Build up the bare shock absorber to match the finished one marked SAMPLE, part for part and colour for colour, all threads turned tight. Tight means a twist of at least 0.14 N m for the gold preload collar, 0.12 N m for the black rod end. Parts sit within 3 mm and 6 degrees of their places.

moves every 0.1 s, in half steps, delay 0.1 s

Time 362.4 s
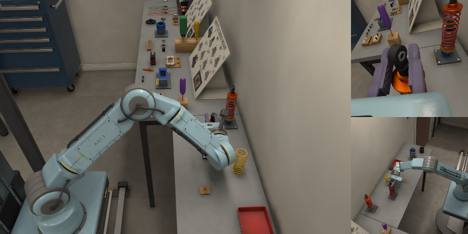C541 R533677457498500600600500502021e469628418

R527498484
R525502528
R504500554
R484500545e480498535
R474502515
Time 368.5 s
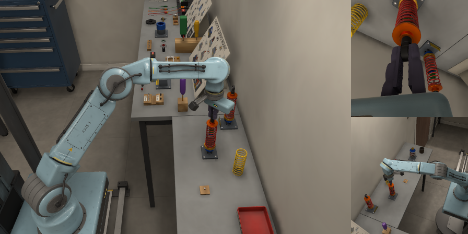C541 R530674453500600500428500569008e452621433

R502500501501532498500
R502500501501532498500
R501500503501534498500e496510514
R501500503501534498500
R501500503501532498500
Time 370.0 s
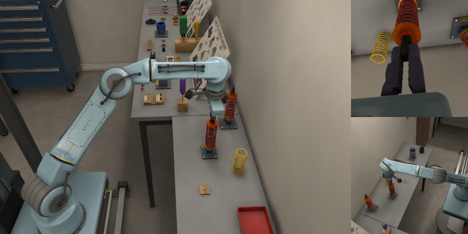C541 R531674453500600500493500600008e451625438

R502500501501534498500
R502500501500532500500
R502500501500532500500
R502500501501532498500
R502500501501534498500
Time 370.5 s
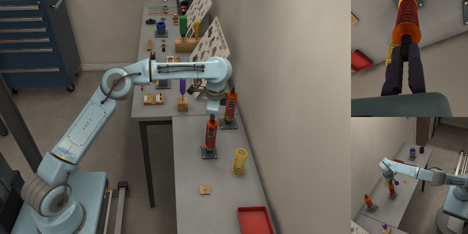C541 R531674453500600500524500597008e451627440

R502500501500534500500
R500500500500532500500
R500500500500530500500
R500500500500520500500
hold
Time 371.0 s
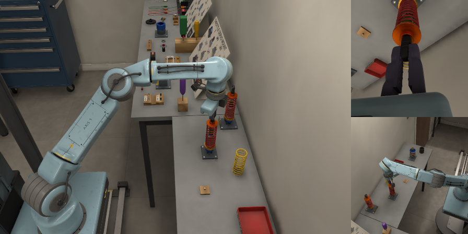C541 R532674453500600500552500586008e451629442

hold
R500500500500514500500e499508508
R500500500500528500500
R500500500501534498500
R500500500501534498500
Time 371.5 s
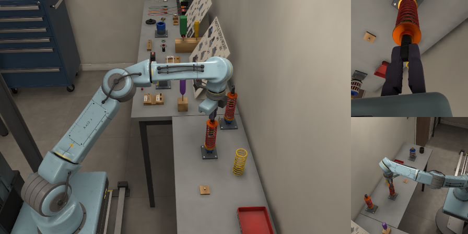C541 R532674453500600500560500580008e451631444

R500500500500534500500
R500500500500534500500
R501500498500534500500
R500500500500534500500
R500500500500534500500
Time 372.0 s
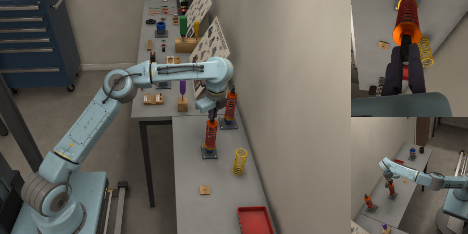C541 R532674453500600500583500555008e452633445

R500500500500534500500e501516512
R500500500500534500500
R500500500500534500500
R501500498501534498500
R500500500501534498500
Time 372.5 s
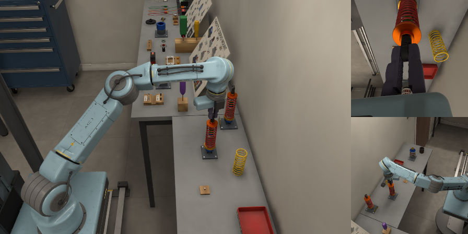C541 R532674452500600500596500527008e452636447

R500498500500534500500
R500498500500532500500
R500498500500522500500
hold
hold
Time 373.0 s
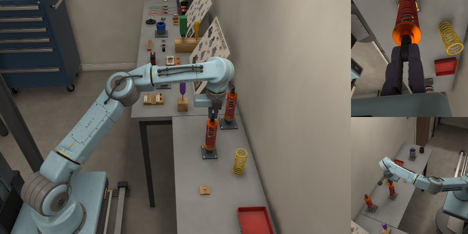C541 R532674452500600500600500501008e453639449

R500498500501502498513
hold
hold
hold
R500498500500500500540
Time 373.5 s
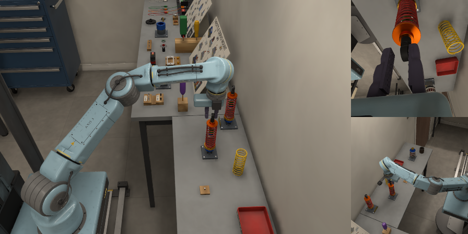C541 R533674452500600500600500500022e452639449

R504484500500500500540
R507464499500500500540
R491440490500500500531
R469430482
R441440471e446452504
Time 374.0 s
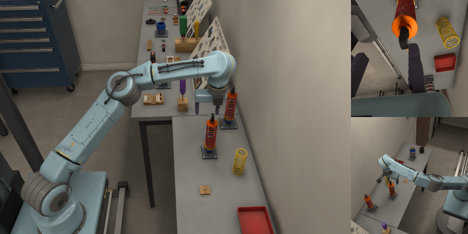C541 R533667451500600500600500500068e453635445

R425464462499500502500
R431480467
R453488477
R479496488
hold
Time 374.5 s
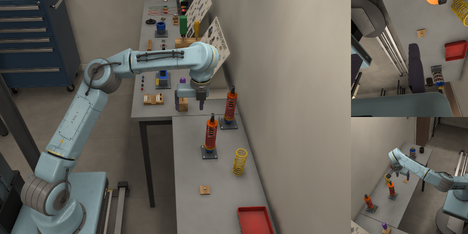C541 R517657444500600500600500500071e438624447

hold
hold
hold
hold
hold
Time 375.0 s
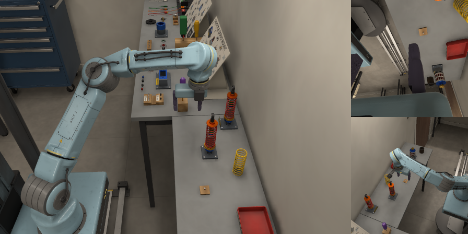C541 R516657443500600500600500500071e437623447

hold
hold
hold
hold
hold
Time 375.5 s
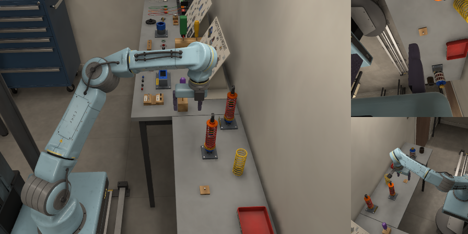C541 R516657443500600500600500500071e437623447

done
